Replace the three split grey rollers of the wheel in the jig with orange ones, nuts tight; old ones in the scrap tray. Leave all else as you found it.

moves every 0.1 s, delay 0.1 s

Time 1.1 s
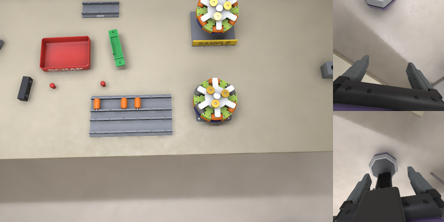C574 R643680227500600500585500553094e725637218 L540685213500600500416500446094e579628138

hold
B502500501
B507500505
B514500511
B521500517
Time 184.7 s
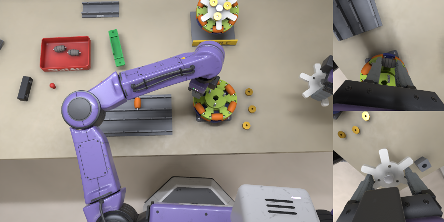C574 R610704326500600500546500589082e652667256 L523725331500600500546500589035e445674298

L492463503500501500500e498483495
L475467510501506502500e488489493
L456477519502512503500
L441490525502516504500
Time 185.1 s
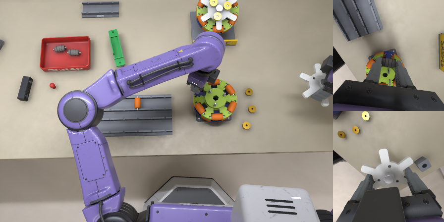C574 R610704326500600500546500589082e652667256 L518713333499600501549500587035e442670296

L436496528502517504500e466511487
L435499529502517504500e469515488
L436500528503516504500e470517487
L436500528503516504500
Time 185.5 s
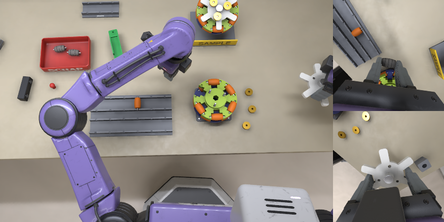C574 R610704326500600500546500589082e652667256 L498712342496600503564500577035e433673293

L436501528504516503500
L436500529504517503500
L436500529504517503500e480517487
L436500528504516503500e485517491
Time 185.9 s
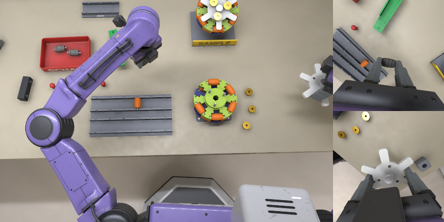C574 R610704326500600500546500589082e652667256 L476712352494599509578499562035e424678288

L436500528504516503500e486517490
L437500529504516503500e489513491
L437500529505517502500e492513494
L437500529505516502500
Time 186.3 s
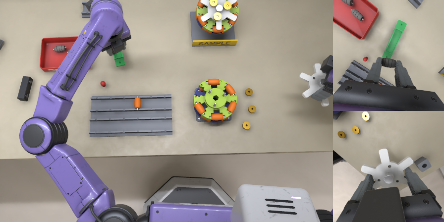C574 R610704326500600500546500589082e652667256 L453712362493599514589500545035e419684284

L437501529505516502500
L438502529505517502500
L441507528505517502500
L451521523505513501500e502510503
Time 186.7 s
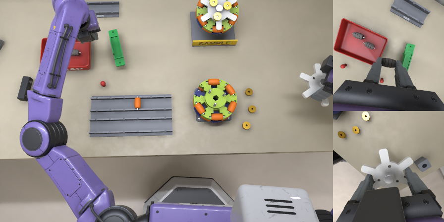C574 R610704326500600500546500589082e652668256 L431712372495598520597500526035e418687284

L465534517504509501500e501516500
L481539509e498519499
L492532504e496514495
L499519501
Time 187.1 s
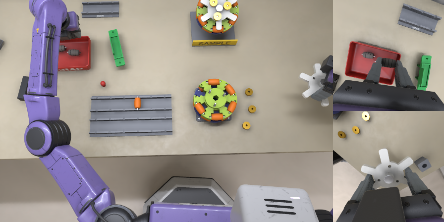C574 R610704326500600500546500589082e652668256 L416722379497597524599500513035e419691285

hold
hold
hold
hold
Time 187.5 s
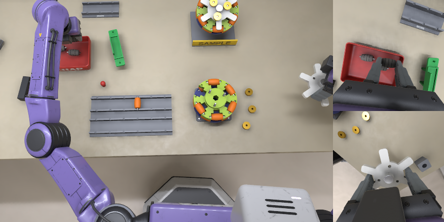C574 R610704326500600500546500589082e652667256 L416726379497597525599500513035e418693284

hold
L501507499
L501516499499500500500
L500524498
L500525499
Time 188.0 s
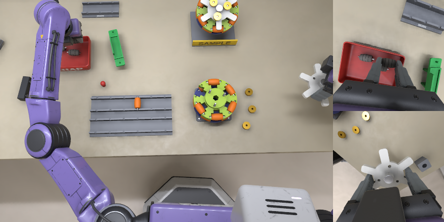C574 R610704326500600500546500589082e652667256 L416730379497597524599500513035e418693283

L500521499
L500516500
L500508500
hold
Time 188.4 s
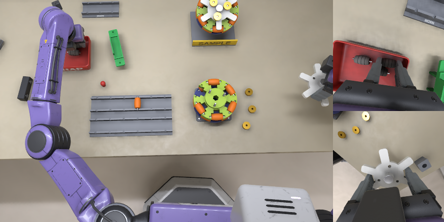C574 R610704326500600500546500589082e652667256 L416737379497597524599500513035e417696283

hold
hold
L500500500500500500515
L500500500500500500512
hold
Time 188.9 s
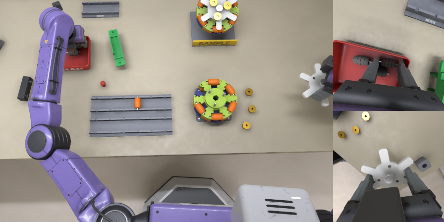C574 R610704326500600500546500589082e652667256 L416737379497597524599500513049e417696282

hold
L500499500
L500491500
L500479500e502495502
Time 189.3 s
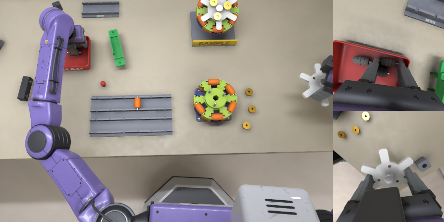C574 R610704326500600500546500589082e652667256 L416737379497597524599500513047e417696283

L501461499e503488504
L502447498500499499500e505482506
L512448488499491499500e499482501
L524460475497481499500
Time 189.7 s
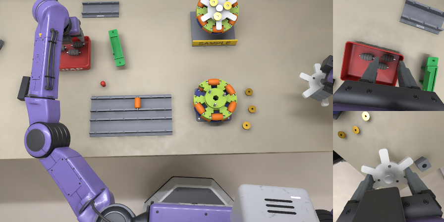C574 R610704326500600500546500589082e652668256 L417723378497597524599499514047e418693284

L537478461495470499500
L545490453493464498500
L550498449493460497500
L552501448493459496500
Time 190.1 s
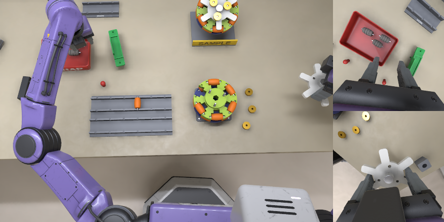C574 R610704326500600500546500589082e652668256 L432715363491598516585499553047e412687278

L552502448494459495500e492489490
L552502447494460494500
L553502447494460493500
L554501447495459493500
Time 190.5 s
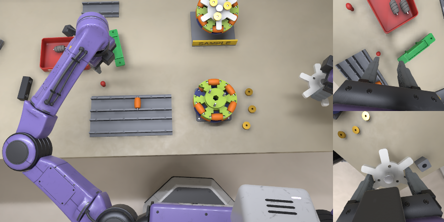C574 R610704326500600500546500589082e652667256 L448715347491599508555498583047e410684275

L553503449496458493500
L551507451497458493500e497491494
L542521460497467494500e497501496
L530536471498479495500e497510497
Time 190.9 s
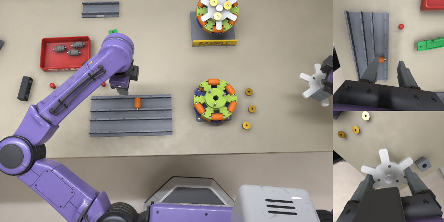C574 R610704326500600500546500589082e652667256 L466717330497600502508498600047e408679272

L517541484498490497500e497516499
L507537492e497513498
L502523497e498510499
Le499505499
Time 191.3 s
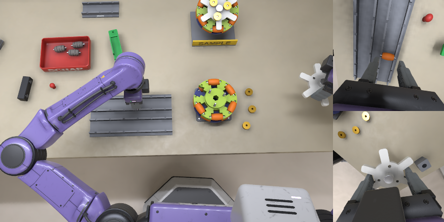C574 R610704327500600500546500589082e652667256 L472729324500600500495500600047e407683272

hold
hold
L500500500
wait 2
L500507500500501500500
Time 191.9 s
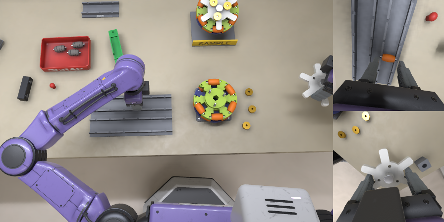C574 R610704326500600500546500589082e652667256 L472731324500600500495500600047e407684271

L499513500500502500500
L499517499
L499515499
L500510500
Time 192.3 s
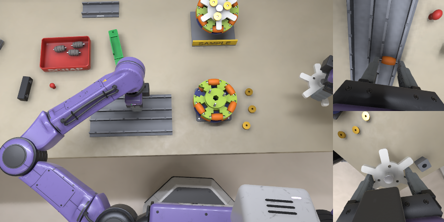C574 R610704326500600500546500589082e652667256 L472735324500600500497500600047e407685271

hold
L500501500
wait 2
L500499500500500500480
L500500500500499500500
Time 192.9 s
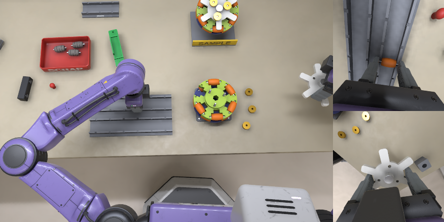C574 R610704326500600500546500589082e652667256 L472737324500600500497500600047e407686271

L500500500
L500500500500500500500
L500498500
L500495500
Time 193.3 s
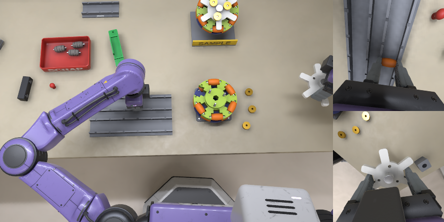C574 R610704326500600500546500589082e652667256 L472737324500600500496500600035e407686271

L500487500
L500476499
L500460499
L504448500500501500500
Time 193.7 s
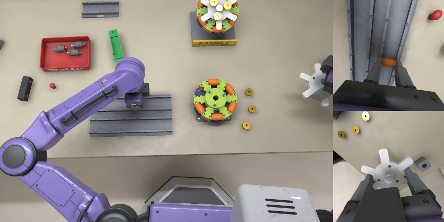C574 R610704326500600500546500589082e652667256 L472733324500600500496500600035e407684271

L518446503500505500500e515479516
L536453505500511500500
L553470508500516501500
L564485509500518500500
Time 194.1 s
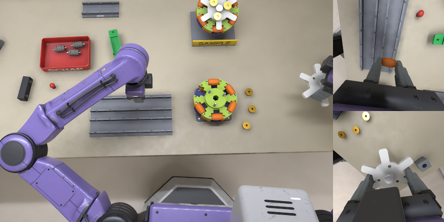C574 R610704326500600500546500589082e652668256 L477715325500600500502500600035e411677275

L569496509500520500500e548494540
L570500509500520499500e552499538
L570501509501520499500e556502535
L567502509501519499500e555503529
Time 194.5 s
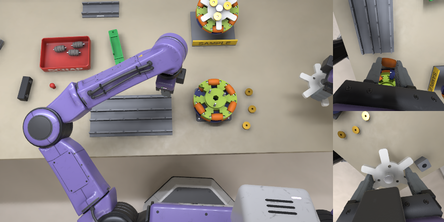C574 R610704326500600500546500589082e652667256 L500712328499600499525501597035e428673289

L555511507501516499500
L539521505501511499500
L520528503501506499500
L507527502
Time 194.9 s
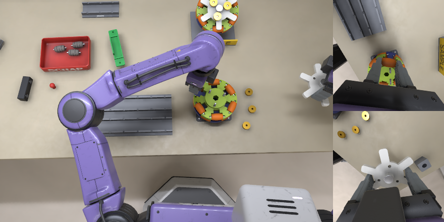C574 R610704326500600500546500589082e652667256 L521715330499600500544501590035e445675298

L501519501
hold
hold
hold
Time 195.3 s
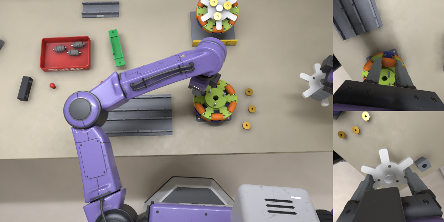C574 R610704326500600500546500589082e652667256 L523722331500600500546500589035e446679299

hold
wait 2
L500501499497500501500
L500503498494500503500e507501502
L500504499492500504500
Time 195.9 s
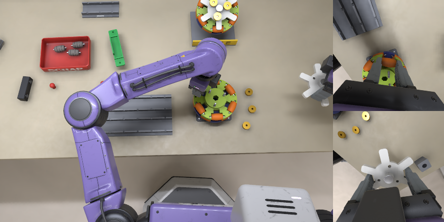C574 R610704326500600500546500589082e652667256 L523722331500600500546501589035e446679299

L500505500493500504500
L500504500
L499503500498500501500
hold
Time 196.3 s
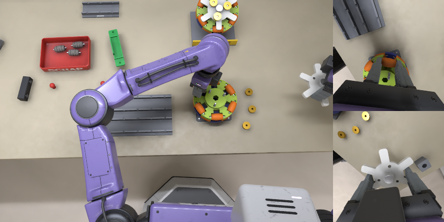C574 R610704326500600500546500589082e652667256 L523724331495599491545510588035e450679300

L500501501
L501501501501500499500
L501502501503500499500
L500502500504500498500
